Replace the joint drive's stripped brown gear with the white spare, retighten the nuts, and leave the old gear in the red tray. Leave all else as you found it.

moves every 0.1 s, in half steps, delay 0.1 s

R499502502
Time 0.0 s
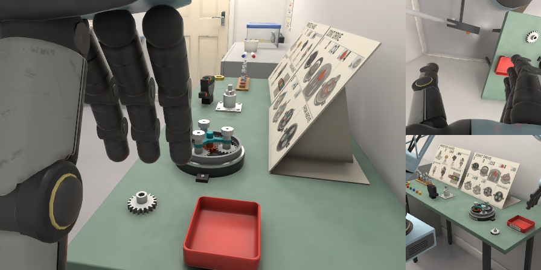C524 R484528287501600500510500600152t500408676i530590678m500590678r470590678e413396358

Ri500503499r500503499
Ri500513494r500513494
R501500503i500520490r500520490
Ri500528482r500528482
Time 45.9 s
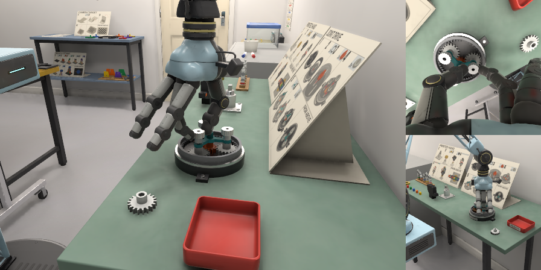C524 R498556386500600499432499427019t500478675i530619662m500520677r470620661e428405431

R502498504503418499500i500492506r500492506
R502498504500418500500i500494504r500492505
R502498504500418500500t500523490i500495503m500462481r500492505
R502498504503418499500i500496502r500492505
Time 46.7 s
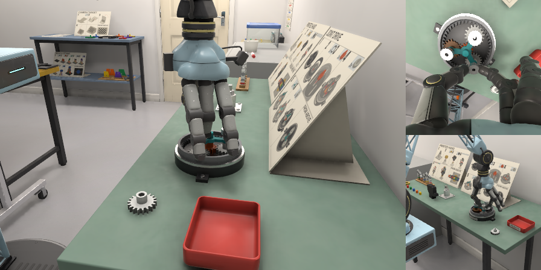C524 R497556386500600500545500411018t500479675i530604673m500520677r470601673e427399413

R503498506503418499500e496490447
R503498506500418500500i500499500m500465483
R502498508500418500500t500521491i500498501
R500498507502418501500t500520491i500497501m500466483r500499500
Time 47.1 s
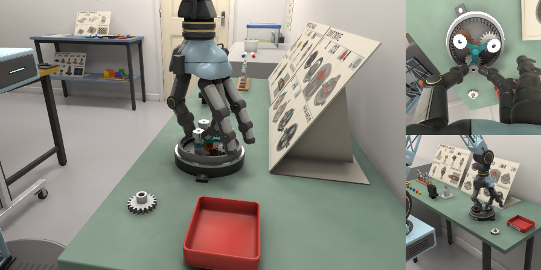C524 R498556385500600499588499453018t500478675i530600674m500520677r470595676e427398407

R500498507502418501500i500497501m500466484
R502498508502418501500i500497501m500467484
R502498508502418501500i500497501
R500498507502418501500
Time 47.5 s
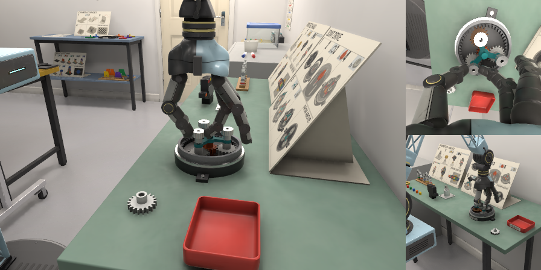C524 R498556386500600500600500504018t500478675i530597675m500520677r470594676e426397400

R500498507502418501500
R500498507502418501500
R500498507500420500500
R500498507500420500500
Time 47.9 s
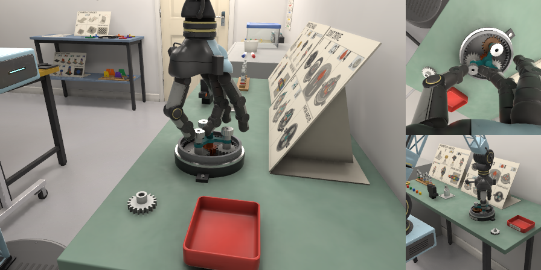C524 R498556386500600500575500567018t500477675i530595676m500519677r470594676e426397391

R500496507502418501500
R499496506502418501500
R499496506500418500500t500522491m500470485
R499496506500418500500
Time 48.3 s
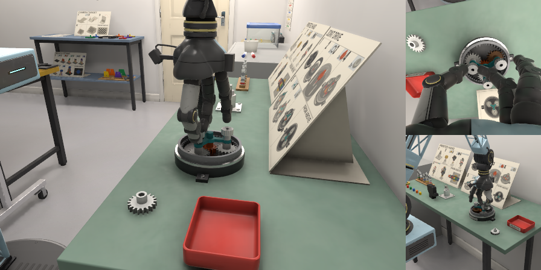C524 R498556386500600500523500597018t500477675i530595676m500518677r470594676e426398383

R500496504500418500500
R500496504500418500500t500521491m500472486e491502453
R500498504500418500500m500472487
R501504503500420500500
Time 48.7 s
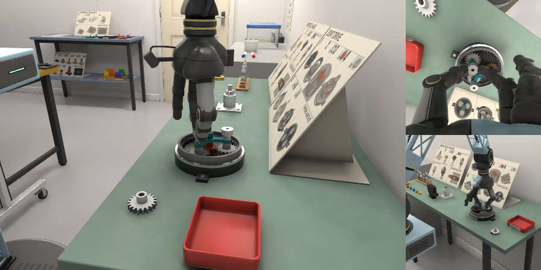C524 R498555386500600500470500595018t500477675i530595676m500519677r470594676e425398378

R500504500500420500500
R499502502500418500500m500471486
R501500503500424500500
R501492503500452500500
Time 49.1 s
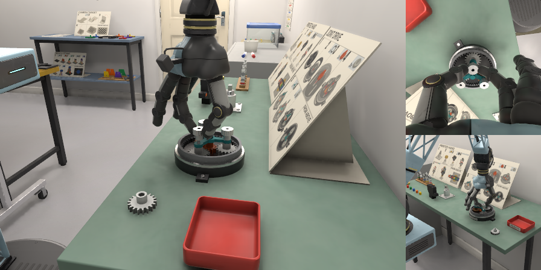C524 R498555386500600500417500555018t500477675i530595676m500519677r470594676e425400369

R501480503
R502466501500506500500
R505460496500520500500
R511472490500542500500
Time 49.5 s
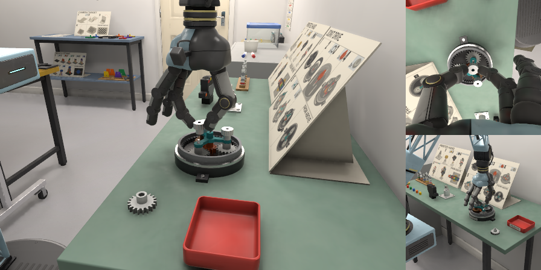C524 R498550386500600500411500545018t500477675i530595676m500519677r470594676e422398368

R515490486500562500500
R520502482501574503500
R519504479499578502500
R519504479500578500500
